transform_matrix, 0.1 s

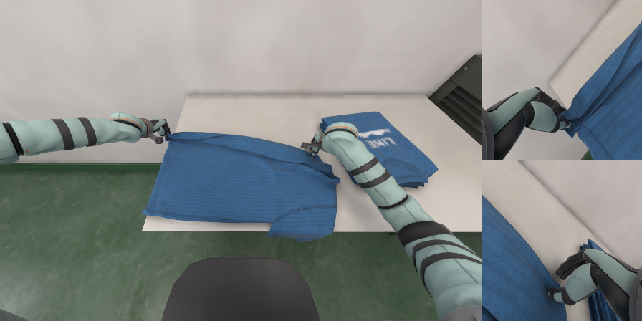R 554 -283 20, -1 0 -100, 96 -29 -1, 25, tips 12 20 105, 17 58 105, 4 59 106. L 627 300 39, 17 -2 -98, -98 13 -18, 0, tips 13 -35 105, 19 -44 106, 3 -38 105. Base. Head 0 45. Camera 161 0 519, 58 0 -82, 0 -100 0
right matrix: 0.290 0.957 -0.007 0.554 0.957 -0.290 0.004 -0.283 0.002 -0.008 -1.000 0.020; gripper: 0.025; thumb: 0.012 0.020 0.105; index: 0.017 0.058 0.105; middle: 0.004 0.059 0.106
left matrix: -0.135 -0.976 0.174 0.627 -0.991 0.132 -0.024 0.300 0.000 -0.175 -0.985 0.039; gripper: 0.000; thumb: 0.013 -0.035 0.105; index: 0.019 -0.044 0.106; middle: 0.003 -0.038 0.105
base: 0.000 0.000 0.000
head: -0.002 0.784

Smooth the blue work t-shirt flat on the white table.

right matrix: 0.299 0.954 -0.008 0.554 0.954 -0.299 0.004 -0.283 0.001 -0.009 -1.000 0.018; index: 0.017 0.058 0.106
left matrix: -0.135 -0.976 0.173 0.627 -0.991 0.133 -0.023 0.300 0.000 -0.175 -0.985 0.039; thumb: 0.020 -0.078 0.074; index: 0.014 -0.013 0.087; middle: 0.005 -0.023 0.095
head: -0.002 0.782
